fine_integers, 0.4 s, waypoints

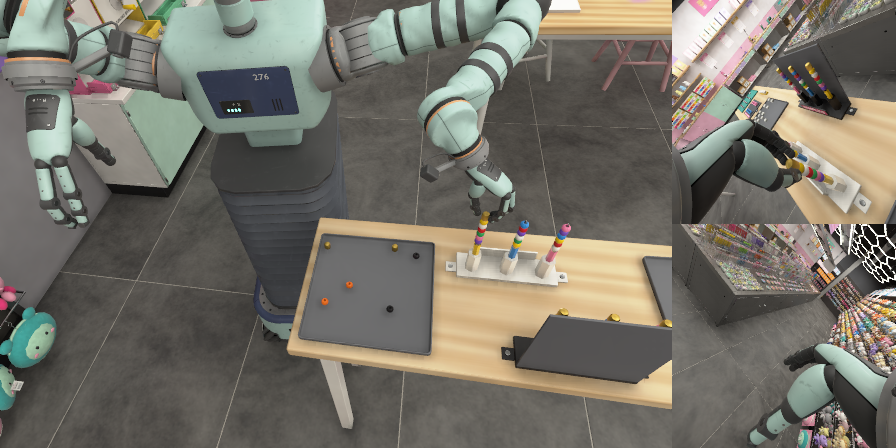R 527 -84 1250, 0 0 -100, 100 0 0, 81, tips 13 -10 103, 18 89 104, 3 90 105. L 375 451 988, 0 -1 -100, -40 -91 1, 14, tips 13 -26 105, 20 -53 106, 6 -53 106. Base. Camera 866 248 1592, -62 -9 -78, -3 100 -9
52736,-8395,125037,-22198,-22206,-16,8060,1259,-1033,10330,1784,8897,10428,338,8962,10529,37513,45063,98846,30644,-6477,42,1373,1274,-2640,10492,1971,-5271,10577,588,-5276,10572,0,0,0

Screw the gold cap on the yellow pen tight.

52725,-8402,125046,-22193,-22207,-23,8060,1258,-1031,10331,1785,8896,10429,337,8960,10529,37633,45085,98965,31386,-1687,-35,0,1315,-3556,10334,1971,-4671,10577,500,-4669,10427,-2,2,-1
